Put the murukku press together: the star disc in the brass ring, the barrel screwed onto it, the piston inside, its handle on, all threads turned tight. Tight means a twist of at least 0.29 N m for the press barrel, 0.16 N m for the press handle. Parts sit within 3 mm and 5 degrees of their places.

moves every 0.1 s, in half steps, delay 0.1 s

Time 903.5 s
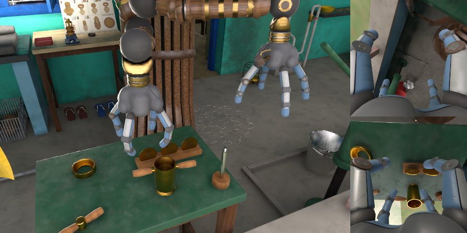C533 R477626417499600500594501465118t500426679i564500679m500564679r436500679e464573518 L581607451505599489400505495195t500610679i610500679m500390679r390500679e476540486

R509510504t500511500i487500500m500487500r513500500 L545496555498498498500
R500500502t500512500i487500500m500487500r513500500 L531498538498498498500
Rt500512500i487500500m500487500r513500500 L512498519
Rt500513500i487500500m500487500r513500500
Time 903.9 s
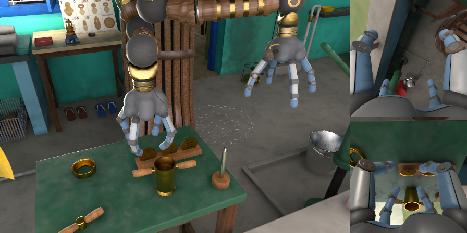C533 R479628417500600500593500463089t500440679i549500679m500549679r451500679e465573519 L589606461506599487400506494195t500610679i610500679m500390679r390500679e482543484

Rt500513499i487500499m500487499r513500499
Rt500513499i492500499m500492499r508500499
Rt500513500i494500500m500494500r506500500
Rt500512500i496500500m500496500r504500500
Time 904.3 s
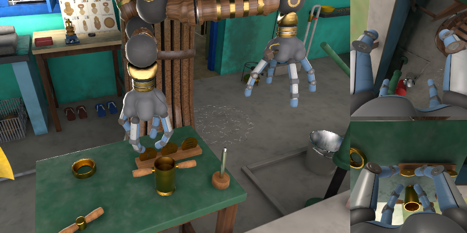C533 R479628417500600500593500463062t500455679i536500679m500536679r464500679e465573519 L589606461507599488400506494195t500610679i610500679m500390679r390500679e482543484

Rt500502500i498500500m500498500r502500500
Rt500505498i488500496m500488496r512500496
Rt500503500i499500500m500499500r501500500
Rt500505499i495500498m500495498r505500498
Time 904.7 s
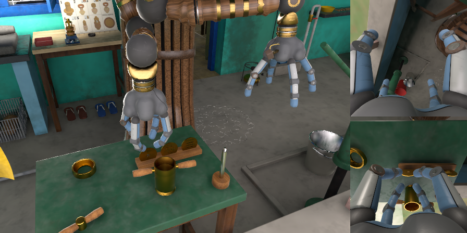C533 R479628417500600500593500463044t500465678i528500677m500528677r472500677e465573519 L589606461507599488400506494195t500610679i610500679m500390679r390500679e482543484

R499498504t500510496i488500494m500488494r512500494 L498498502
Rt500499500i501500500m500501500r499500500
Rt500502499i497500499m500497499r503500499 L497498503
R498498502t500496503i510500505m500510505r490500505
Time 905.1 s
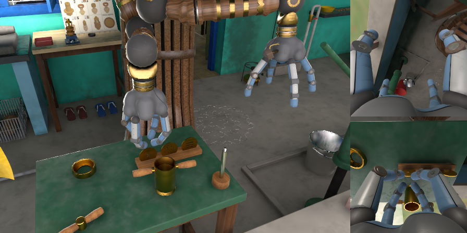C533 R479628417500600500593500463034t500470677i524500675m500524675r476500675e464573519 L589606461507599488400506494195t500610679i610500679m500390679r390500679e481543484

Ri507500503m500507503r493500503
R500502502 L500498502
R500520502
R500536500498502500500
